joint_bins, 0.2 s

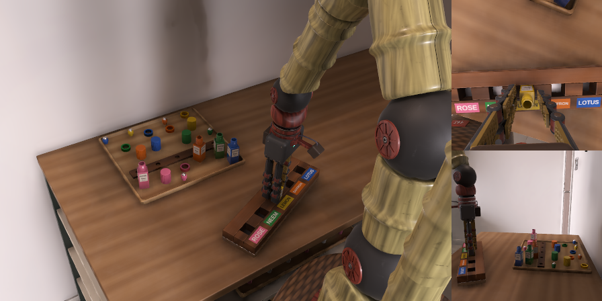R joints 35 5 26 122 0 26 -39, 361 -227 72, 0 0 -100, 8 -100 0, 38. Torso joints 177. Base. Camera -36 504 878, 47 -61 -65, -77 -63 4

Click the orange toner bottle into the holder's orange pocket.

127 119 120 127 128 145 129 74 128 128 128 128
